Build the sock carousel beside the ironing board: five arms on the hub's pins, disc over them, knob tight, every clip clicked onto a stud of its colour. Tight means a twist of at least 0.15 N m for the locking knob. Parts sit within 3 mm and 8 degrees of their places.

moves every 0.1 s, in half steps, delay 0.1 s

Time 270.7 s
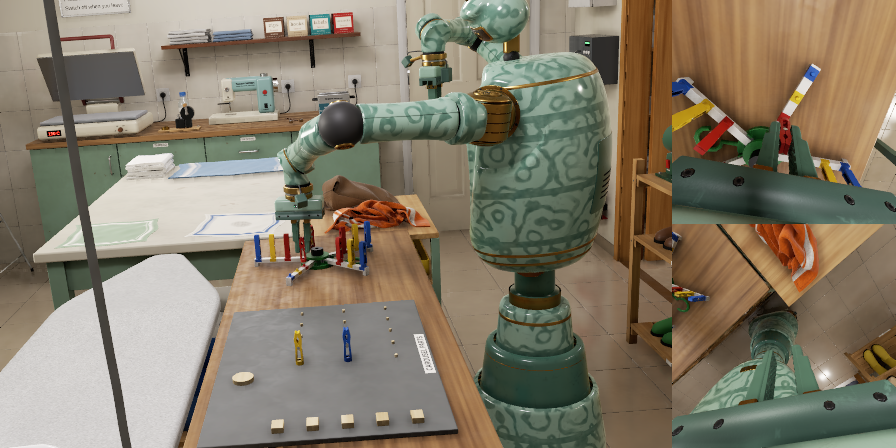C515 R560567768501600500544500590021e602519826 L471633688500600500401500511012e498550627

L501508498500530500500
L500508500500536500500
L500508500500534500500
L500510500500520500500
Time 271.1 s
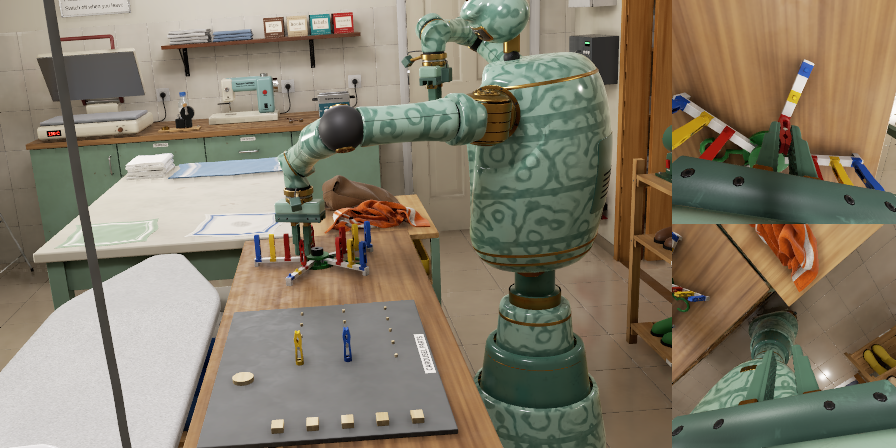C515 R561567768501600500544500590021e602519826 L471634688500600500405500532012e498552626

L501512498
L501516498
L501522498
hold
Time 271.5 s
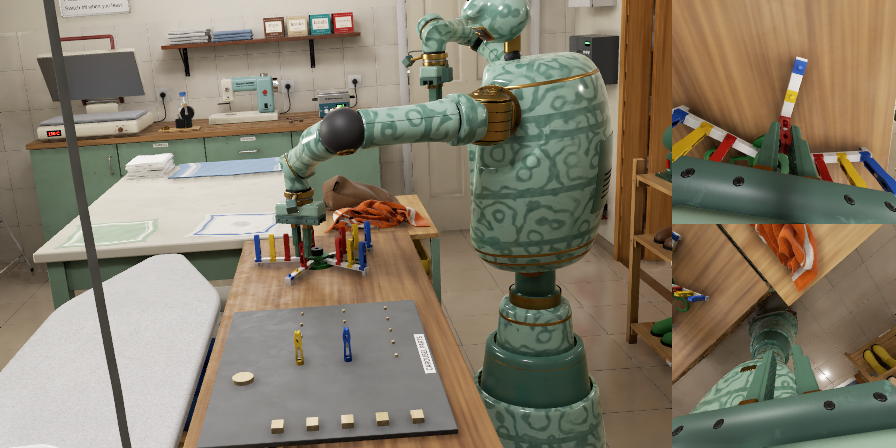C515 R561567768501600500544500590021e602519826 L471635688499600501407499538012e498553626

hold
L501512498
L501502498e500494500
L501494498e500492500
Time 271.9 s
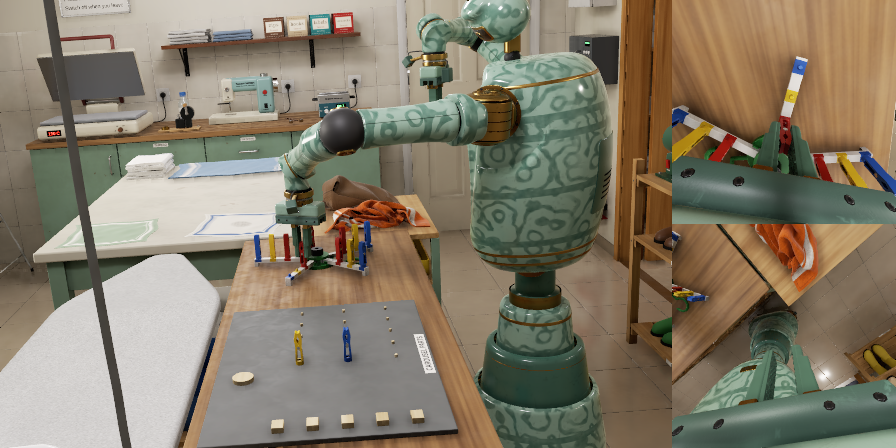C515 R561567768501600500544500590021e602519826 L471635688500600501407500538012e498552626

L501490498e500492500
L501490498
L502492501
hold
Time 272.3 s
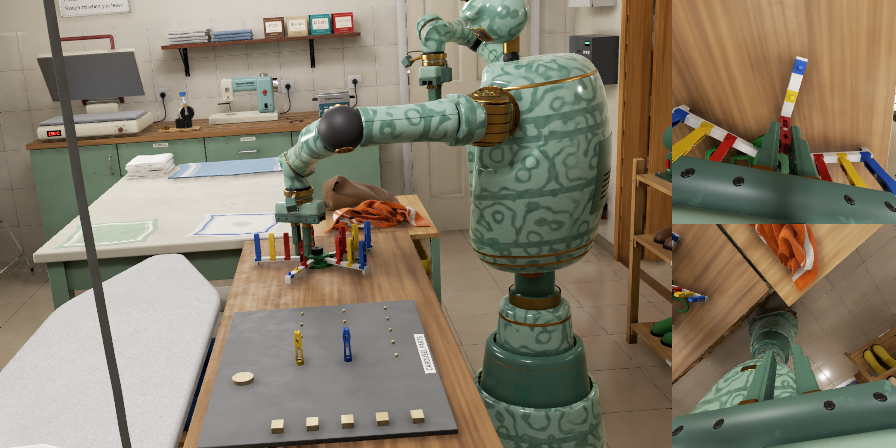C515 R561567768501600500544500590021e602519826 L471634688500600500407500538012e498551626

hold
hold
L500502500
L500506500
hold
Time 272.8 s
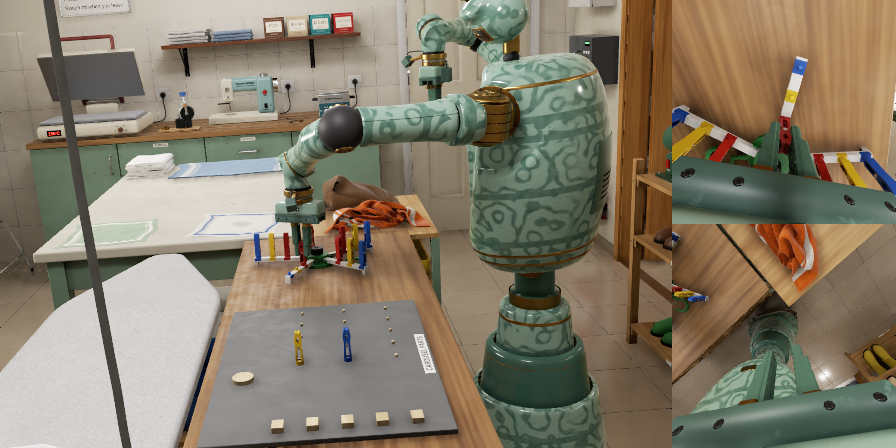C515 R560567768501600500544500590021e602519826 L471635688500600500407500538012e498551627

hold
hold
L503498499500500500521
hold
hold
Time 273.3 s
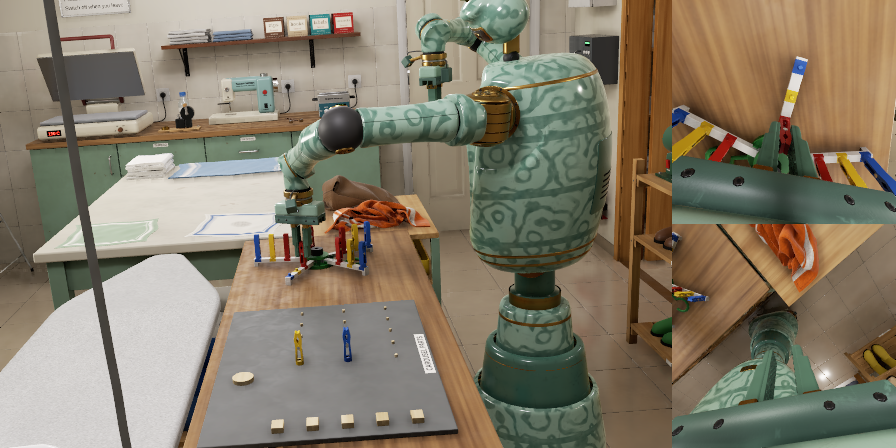C515 R560567768501600500544500590021e602519826 L471635688500600500407500538029e498551626

hold
L500494500
L500484500
L500468500
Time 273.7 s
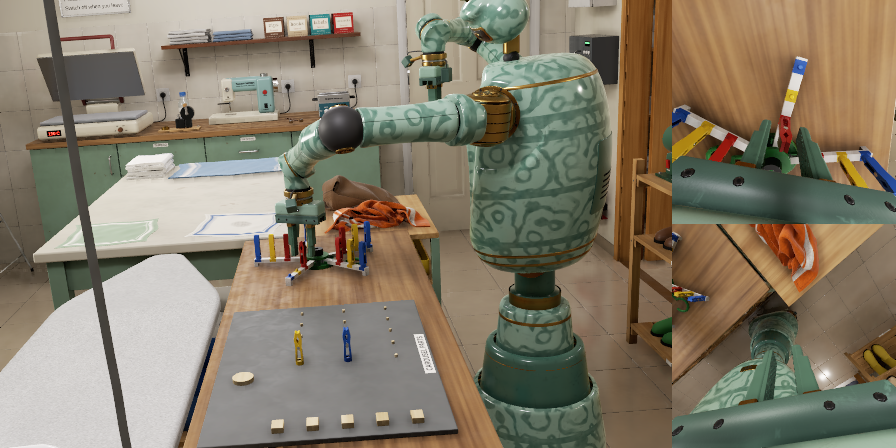C515 R560567768501600500544500590021e602519826 L471634688500600500407500538033e498551626

L500448500
L501432487
L502424463500498500500
L502434435498494499500
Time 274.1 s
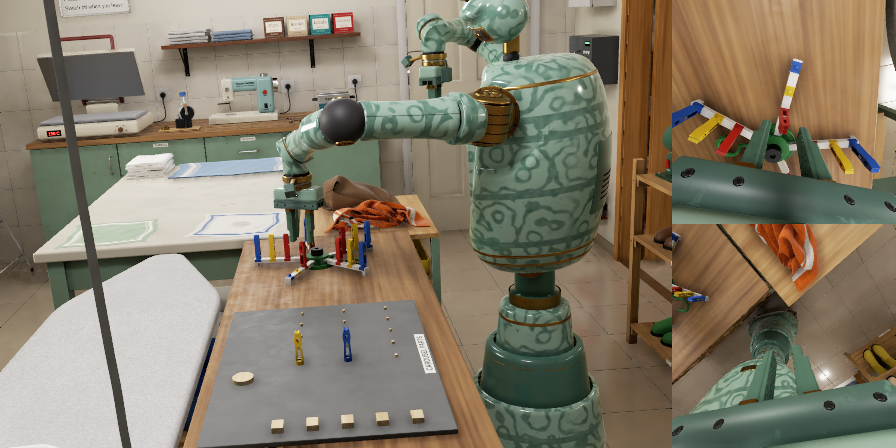C515 R560567768501600500544500590021e602519826 L471622686500600500407499538033e501545621

L502458401499490497500
L502480382501488498500e550504408
L502492375500488500500
L504496376498490499500
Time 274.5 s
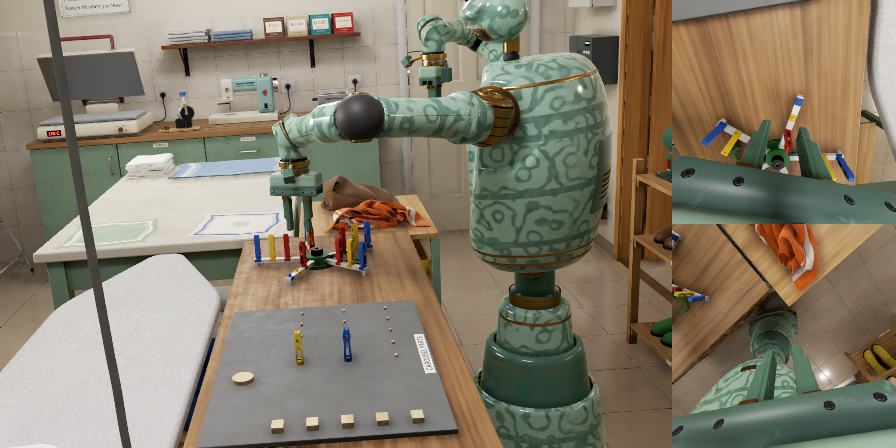C515 R560567768501600500544500590021e602518826 L471613664499600501405499531033e512545602

L503500378498490499500
L501502377498488499500
L503502373498488499500
L503502373498488499500
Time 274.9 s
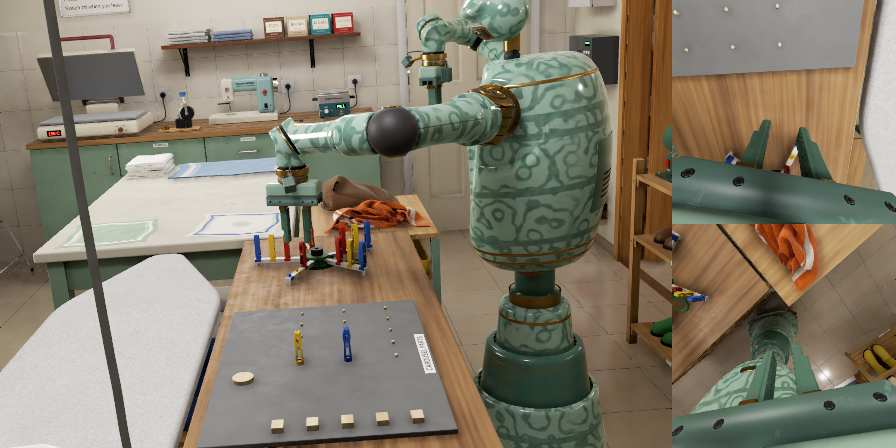C515 R560567768501600500544500590021e602518827 L471613638500600501403499523033e527551587

L502502375498488499500
L502502375498488499500e556530469
L504500376498488499500e548530477
L504502376498488499500e541526481
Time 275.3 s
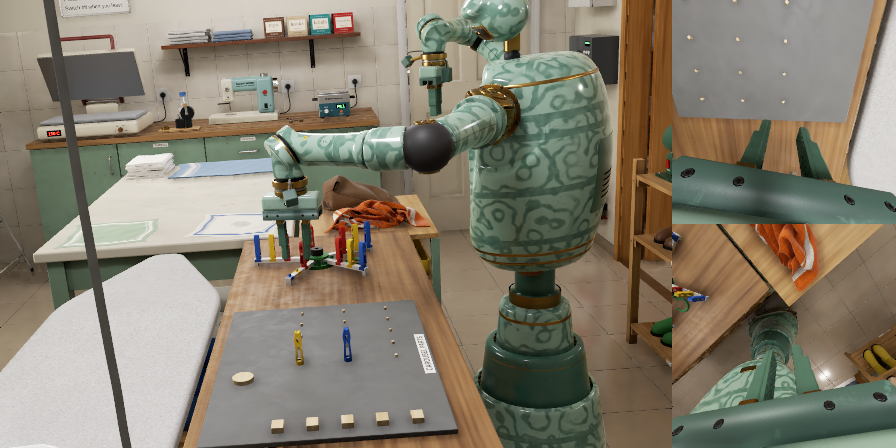C515 R561567768501600500544500590021e602519827 L471613611500600501401500514033e539558580

L503502378498488499500e532518487
L504504376498490499500e523512491
L504508376498490499500e515510495
L503518381497488501500
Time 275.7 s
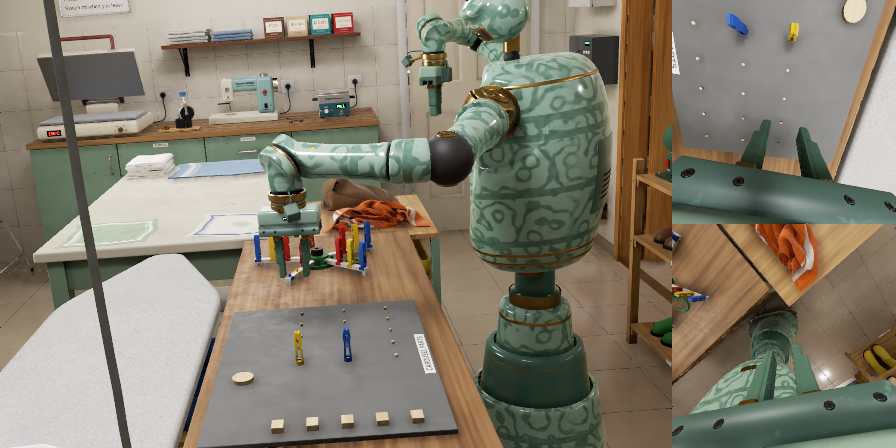C515 R561567768501600500544500590021e602519826 L472613585500600501400500506033e544561578

L501526391497488501500
L503536411497492501500
L500542441497494501500
L501538465
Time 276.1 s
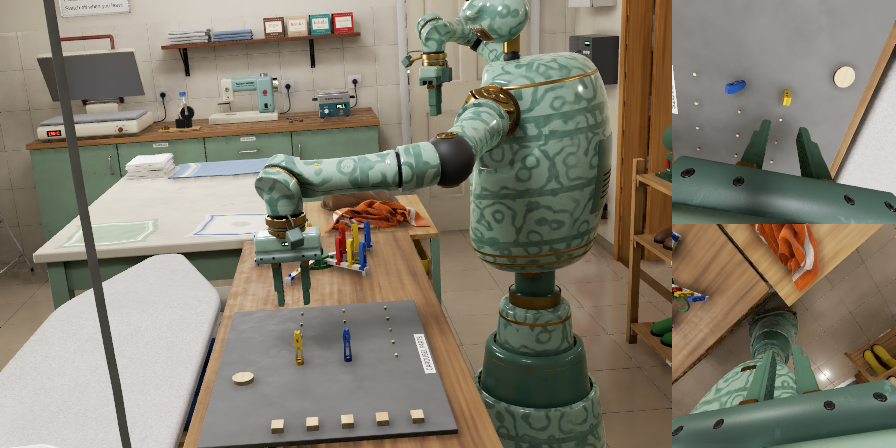C515 R561567768501600500544500590021e602519826 L472620564500600501400500499033e542560579

L501528484
L500518493
hold
L501500498
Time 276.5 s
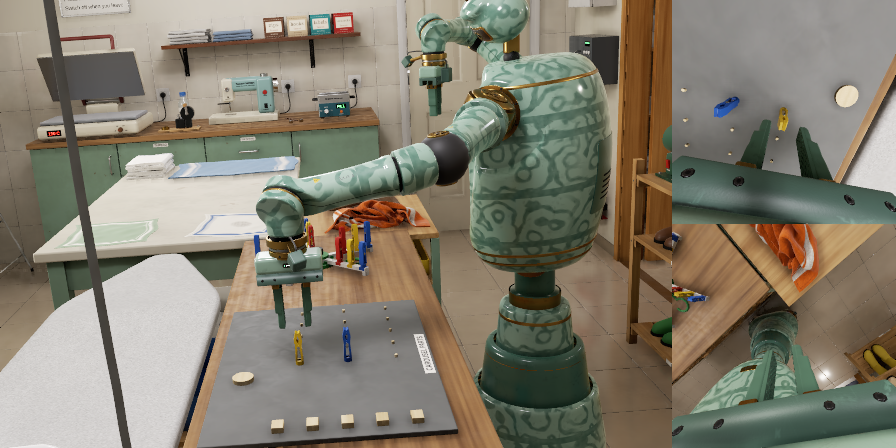C515 R561567768501600500544500590021e602519826 L472626561500600500400500498033e541560579

hold
hold
L502510501
L503522502500498500500
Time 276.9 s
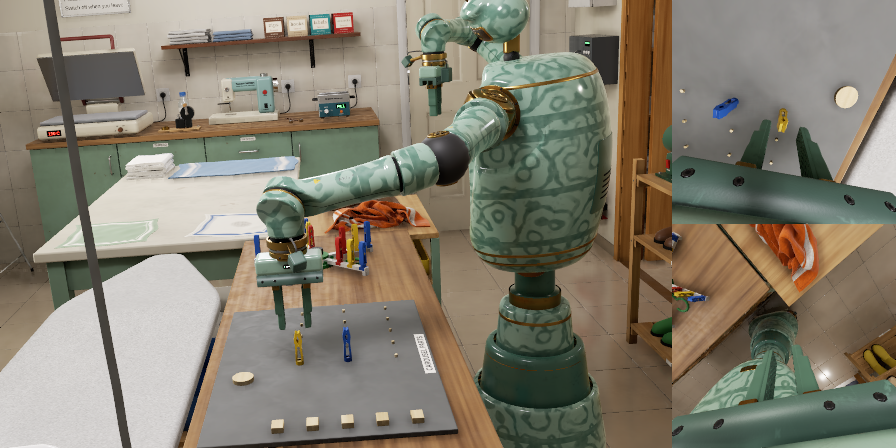C515 R561567768501600500544500590021e602519826 L472626561500600500400500498033e541560579

L502536501
L502544501
L500536500
L500524500
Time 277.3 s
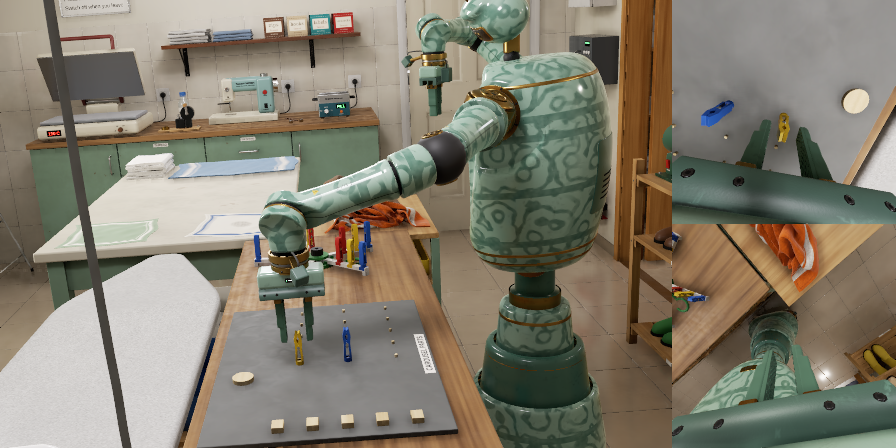C515 R561567768501600500544500590021e602519826 L472634561501600500400501497033e539559580

L500510500
hold
hold
L502500501500498500467
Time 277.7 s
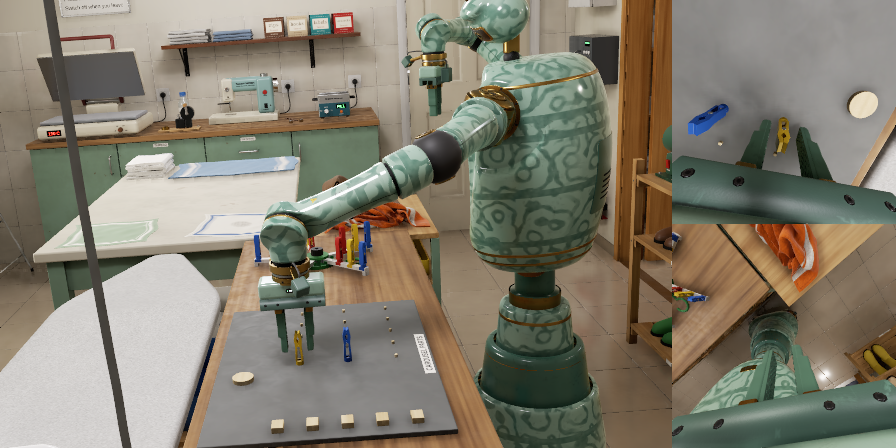C515 R561567768501600500544500590021e602519826 L472637561500600500400500497033e538559581

hold
hold
hold
L500494500
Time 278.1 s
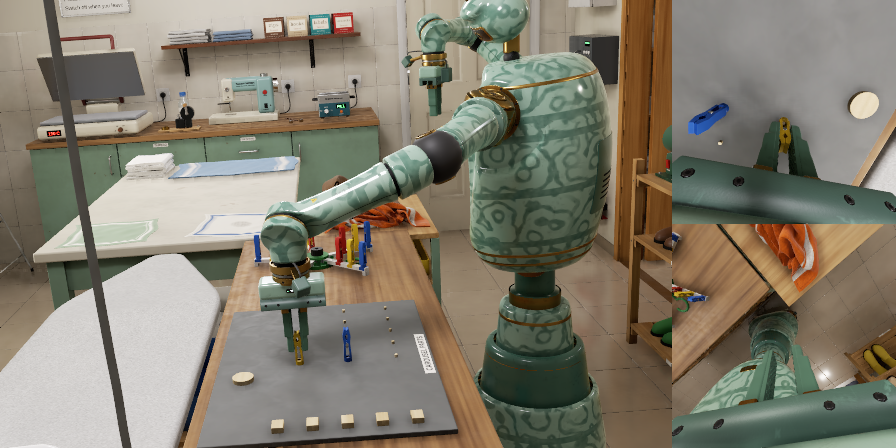C515 R561567768501600500544500590021e602519826 L472637561500600500400500496012e538559581

L500484500e505494496
L500474512e513492494
L501466532500502500500
L498466558500504500500
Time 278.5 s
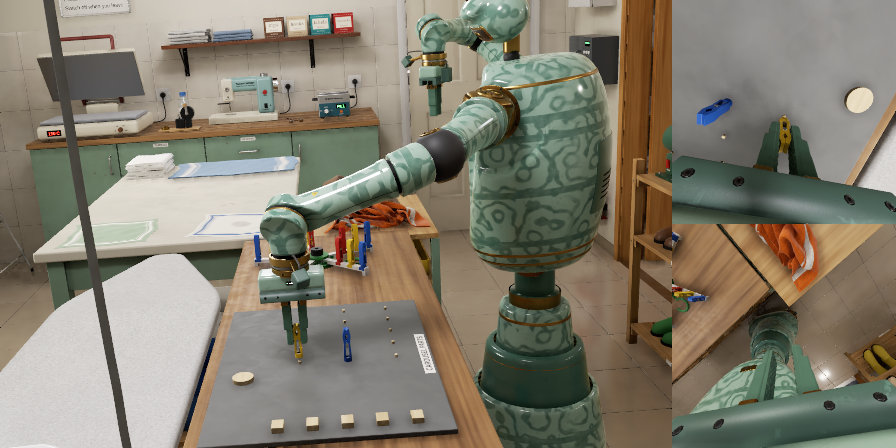C515 R561567768501600500544500590021e602519826 L472632564500600500400500497012e541559579

L496474588500504500500
L494484608500504500500
L495490618501504498500
L494496623501504498500
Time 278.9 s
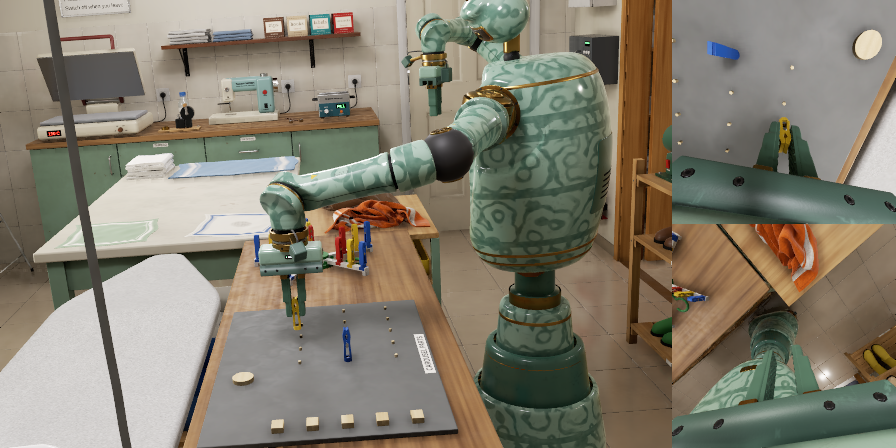C515 R561567768501600500544500590021e602519826 L471627586500600499400500500012e542558579

L495498625503506499500
L495500625503506499500
L494500623500504500500
L493500624500504500500
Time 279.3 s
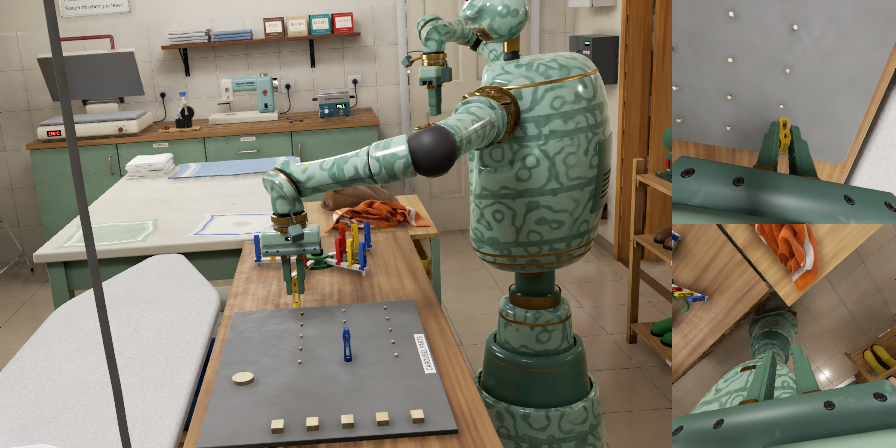C515 R561567768501600500544500590021e602519826 L470627613500600499400500503012e534556583

L493500624503506499500
L494498623503506499500e438486544
L496498621500506500500e434478555
L494498623
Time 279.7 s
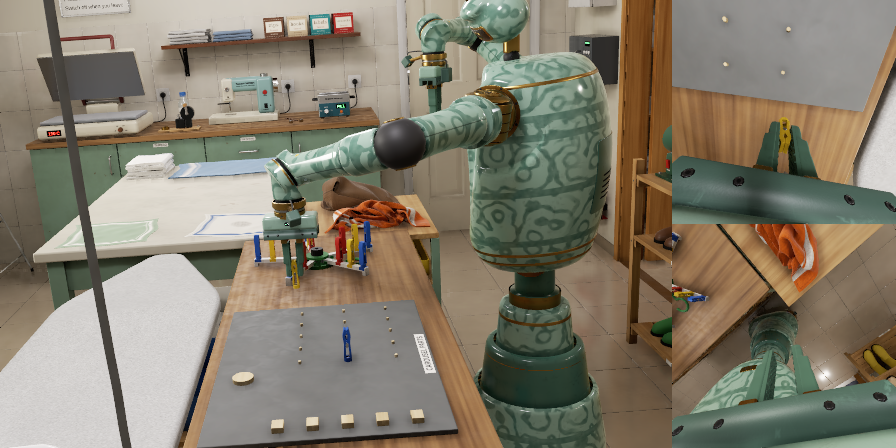C515 R561567768501600500544500590021e602519826 L468627640500600499400500508012e520553593

L494500623502504501500
L496500621502506501500
L496502609502506501500
L496502595502504501500
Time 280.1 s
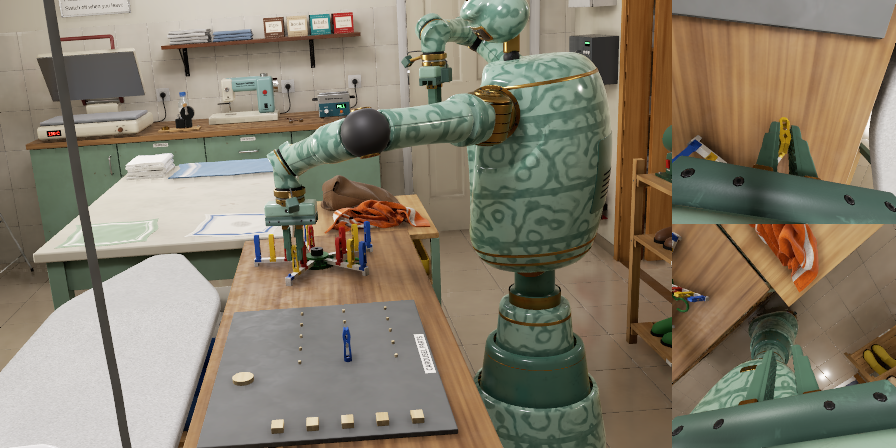C515 R560567768501600500544500590021e602519826 L467628666500600499401500511012e506550609

L498504577
L499506554502502501500
L499508531
L500506514
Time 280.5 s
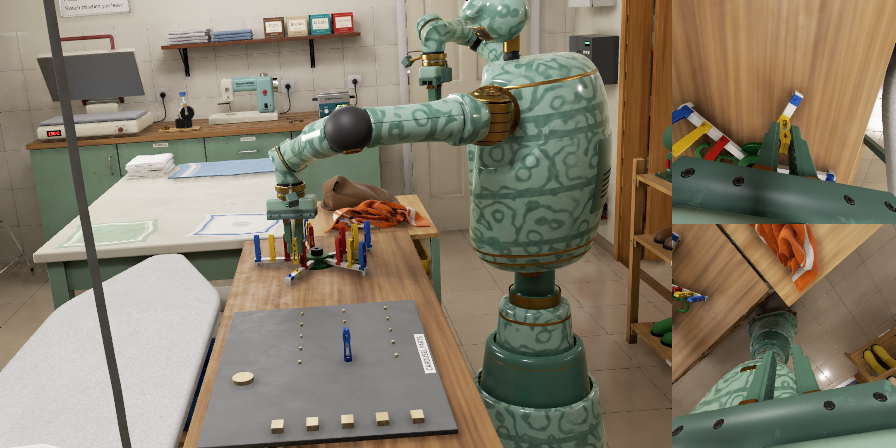C515 R560567768501600500544500590021e602519826 L467629679500600500401500513012e501551619

hold
L500500500
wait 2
L501506498
L499512497
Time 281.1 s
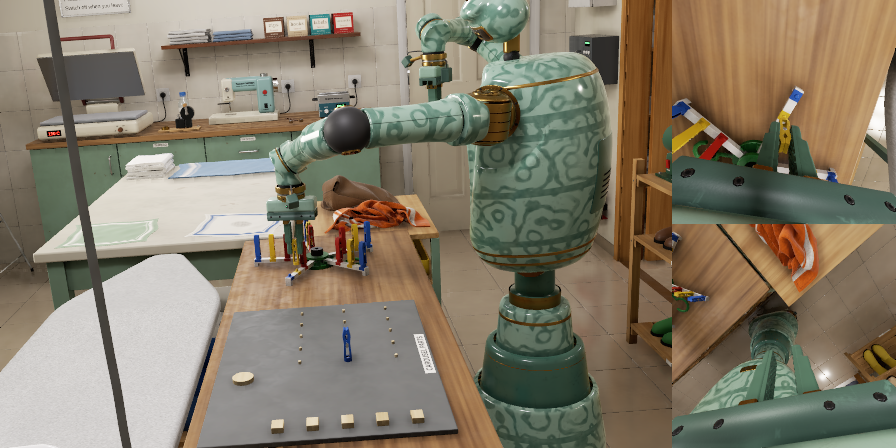C515 R561567768501600500544500590021e602519826 L467630679500600500401500513012e501551619

L498512499
L500510500500502500500
L502510501500516500500e498502503
L500508500500530500500e499502502
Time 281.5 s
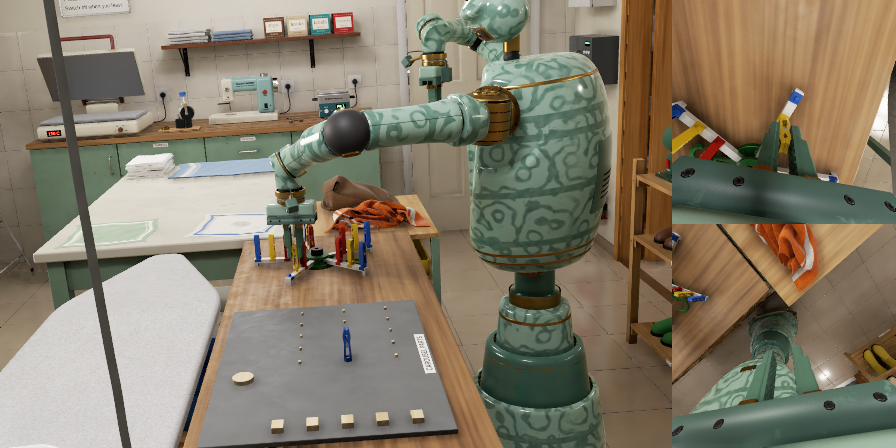C515 R560567768501600500544500590021e602519826 L467633679500600500401500515012e500552620

L501506498500536500500e500506500
L501508498500534500500
L501510498500520500500
L501516498
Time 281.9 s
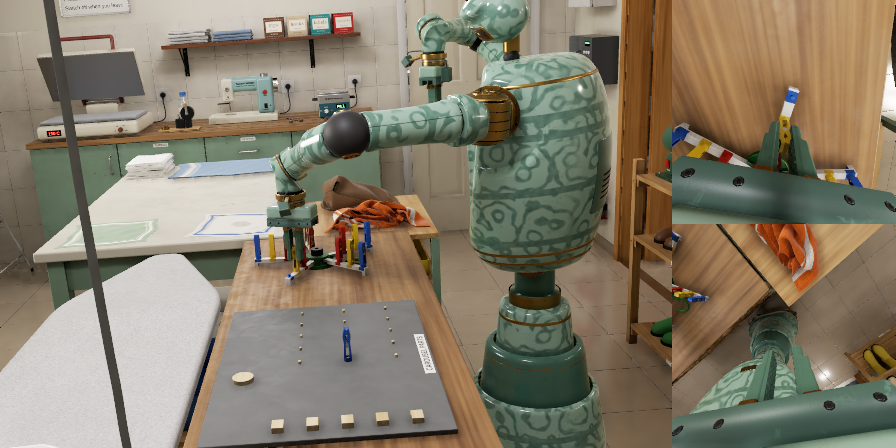C515 R561567768501600500544500590021e602519826 L467634679500600501408499538012e501553620

L501522498
L501524498
L501526498498500499500
L501524498
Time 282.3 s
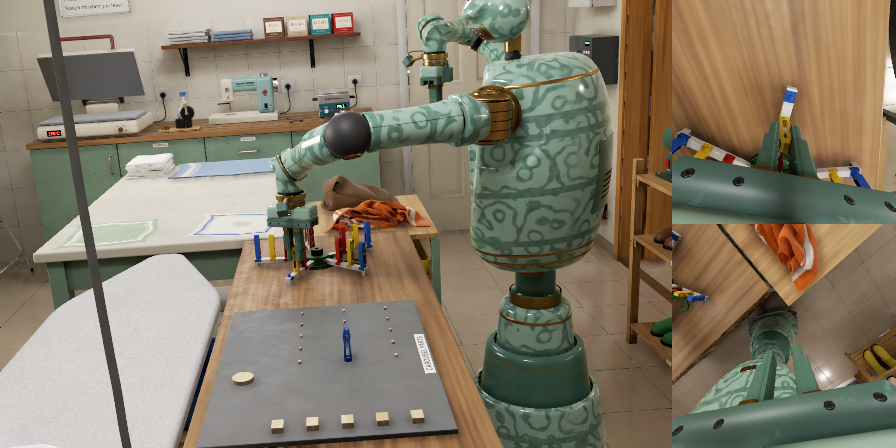C515 R561567768500600500544500590021e602519826 L467634679499600501408499540012e500554620

L501516498
L501508498
L501500498
L501494498
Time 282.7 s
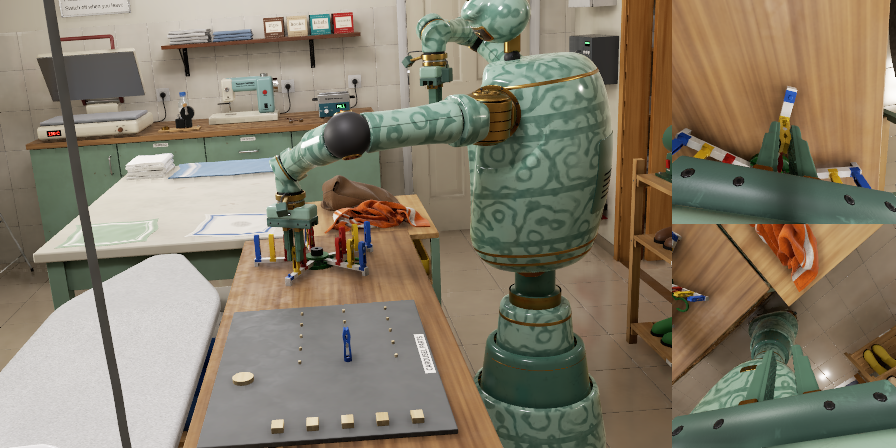C515 R561567768501600500544500590021e602519826 L467634679500600500408500540012e500554620

L501492498
hold
hold
hold
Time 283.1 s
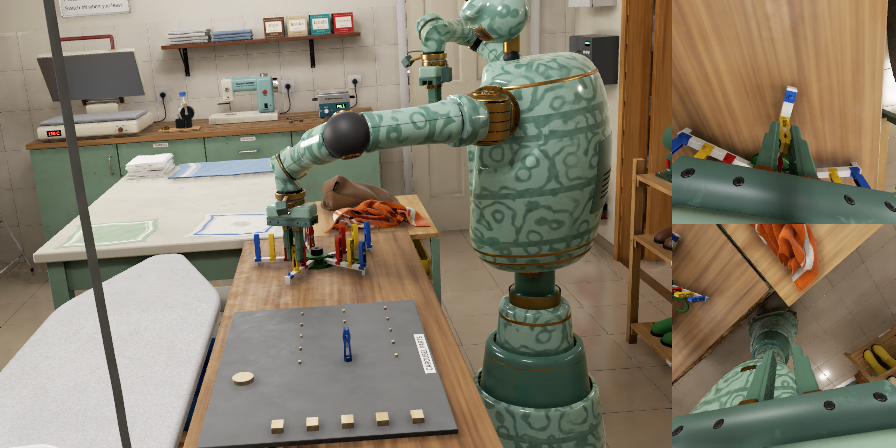C515 R560567768501600500544500590021e602519826 L467634679500600500408500540012e500553620

L502502501
L502506501
hold
L501502498
hold
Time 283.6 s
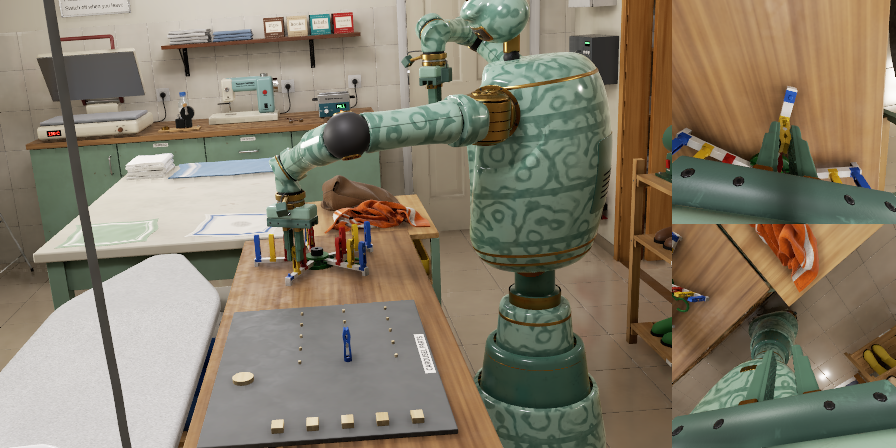C515 R561567768501600500544500590021e602519826 L467634679500600500408500540012e501554620

hold
L501502498500500500521
hold
L500500500
hold
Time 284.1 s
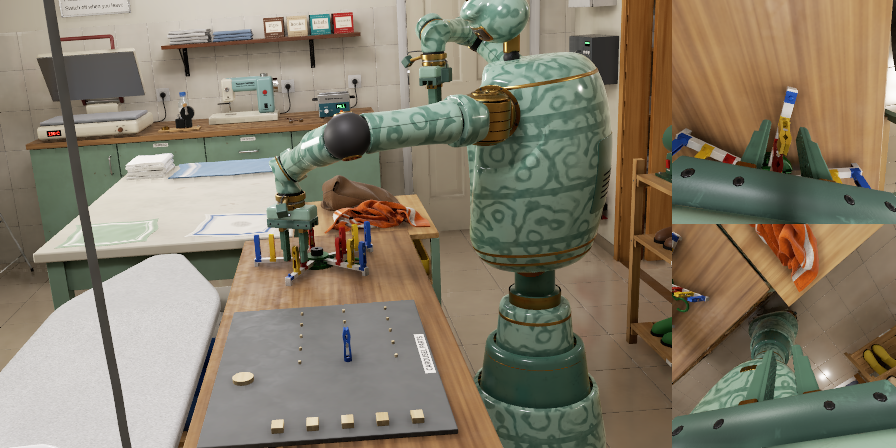C515 R560567768501600500544500590021e602519826 L467635679500600501408500540033e501554620

L502492501
L502482501
L500466500
L500444500
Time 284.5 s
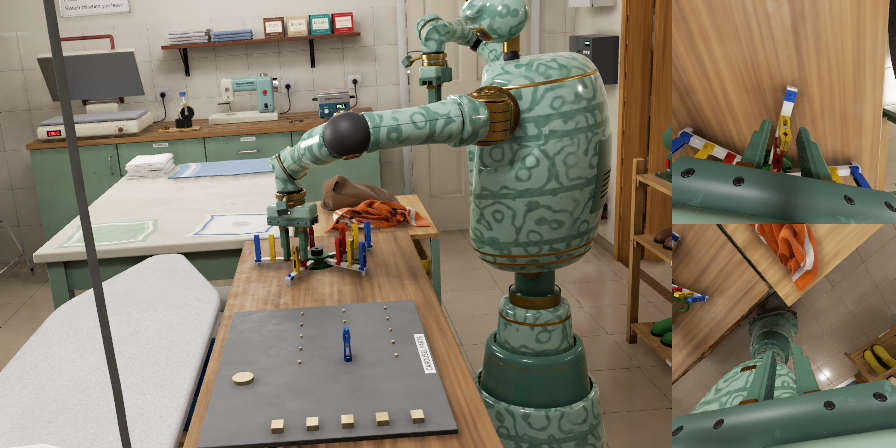C515 R560567768501600500544500590021e602519826 L467632679500600501408500540033e501552619

L505428484500498500500
L511422457500496500500
L517438425498492499500e538476434
L524462396498490499500e554490416
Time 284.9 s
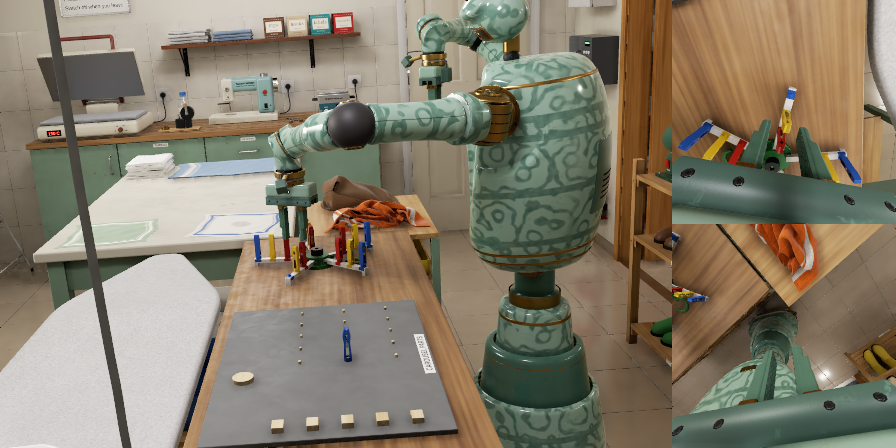C515 R561567768501600500544500590021e602519826 L468617673499600501407499538033e506546609

L528482380499488497500
L529492374499486497500
L530498372498486499500
L530500376498488499500
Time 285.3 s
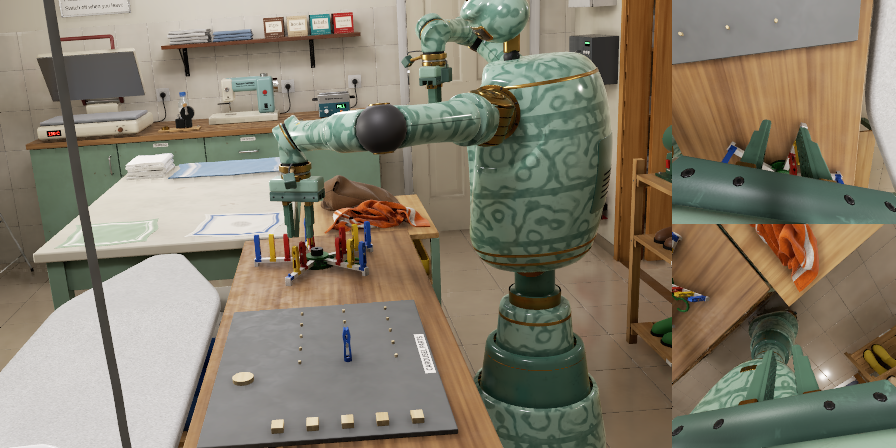C515 R561567768501600500544500590021e602519826 L474613647500600500404500529033e523551590

L531502375498488499500
L529502374498486499500
L530502372498486499500
L531502375499486497500e579538470
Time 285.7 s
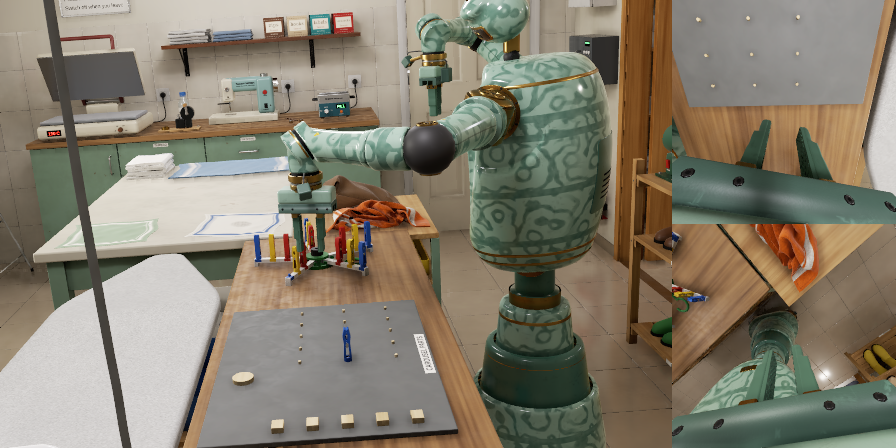C515 R561567768501600500544500590021e602519826 L480613621499600500402499519033e543558579

L530502376499486497500e575538477
L528502375498488499500e567534484
L530504372498488499500
L532508373498486499500
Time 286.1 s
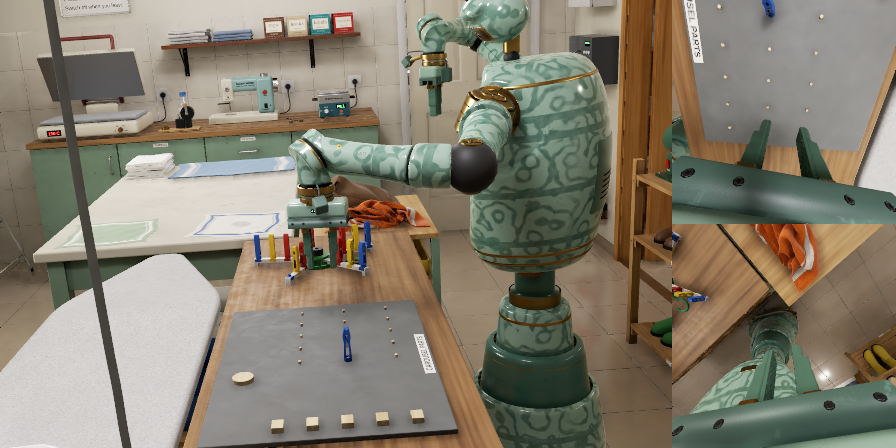C515 R560567768501600500544500590021e602519826 L486613594500600501401500510033e558566575

L531516379498486499500
L527526389498488499500e526524500
L524536408497490501500e519530503
L517544437497494501500
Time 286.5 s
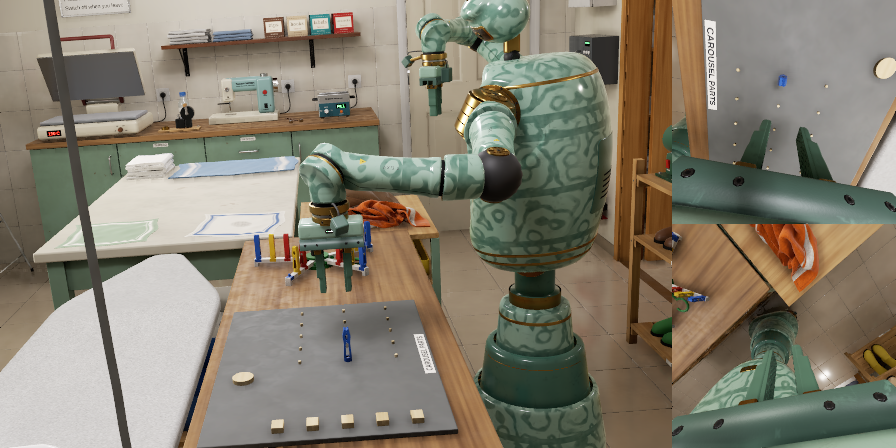C515 R561567768501600500544500590021e602519826 L492617569500600501400500501033e564570575

L511542462498496499500
L506532480
L502520494
hold
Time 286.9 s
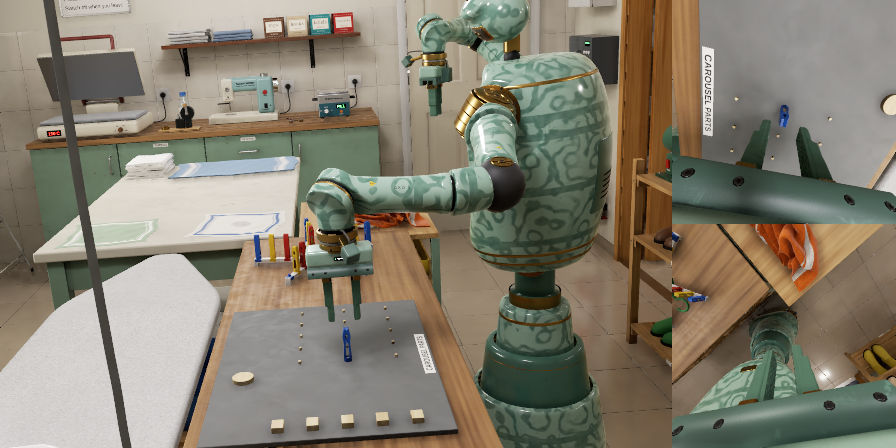C515 R561567768501600500544500590021e602519826 L493625562501600501400501498033e564572575

hold
hold
L501510498
L501524498499498502500
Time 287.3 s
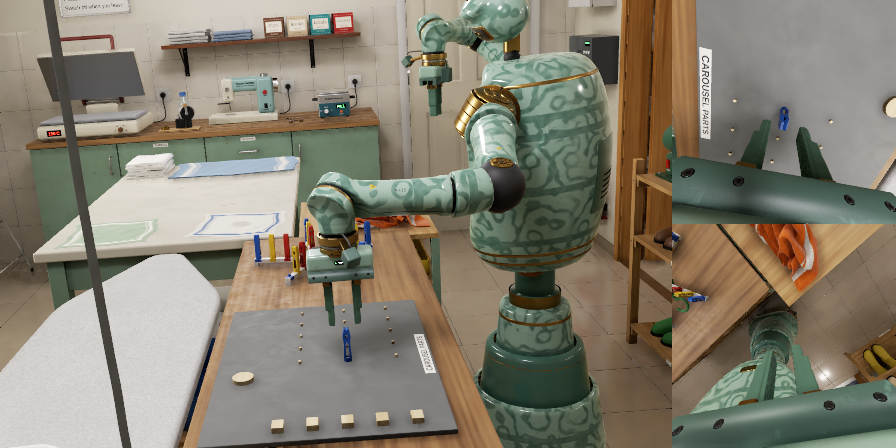C515 R561567768501600500544500590021e602519826 L493626562500600500400500498033e565573575

L502538501e502518504
L502544501500498500500e498522506
L500538500
L500526500
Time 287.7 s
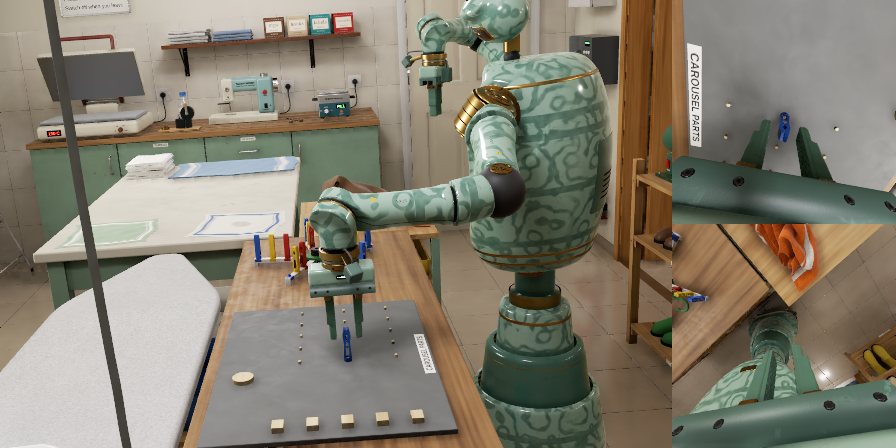C515 R561567768501600500544500590021e602519826 L493634562500600500400500497033e564576576

L502512501
hold
hold
hold
